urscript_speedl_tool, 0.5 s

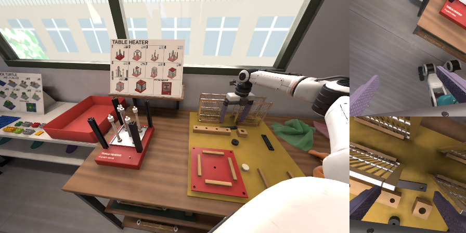R 339 431 542, 0 100 -1, 100 0 9, 116. L -440 116 16, 0 100 0, 87 0 50, 128. Base. Head -30 37. Camera 510, 0 60 80, 100 0 0

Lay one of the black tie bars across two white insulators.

speedl(in_tool([0.000, -0.002, 0.025, 0.00, 0.00, 0.02]), a=5) # right
rq_move(24) # right
speedl(in_tool([0.000, 0.000, 0.000, 0.00, 0.00, 0.00]), a=5) # left
rq_move(0) # left
set_base([0.000, 0.000, 0.000])
set_head([0.00, 0.00])
